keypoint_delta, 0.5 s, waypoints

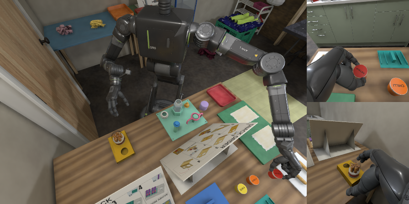R -204 645 419, 34 81 -48, -45 -31 -84, 87, tips 15 -4 124, 23 97 125, 7 98 126, -10 40 66, -21 40 59. L 572 761 105, -33 85 -42, -74 5 67, 22, tips 16 -19 124, 14 -69 125, 7 -43 67, -10 -40 60, -21 -39 54. Base. Camera 830, -3 81 58, 100 4 0

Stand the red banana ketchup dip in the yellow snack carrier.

R500500500498498497502501505t500499499i500500500m500500500r500500500l500500500 L499465501512500490490501510t500486498i502515497m500499495r499498497l500499498 B500500500
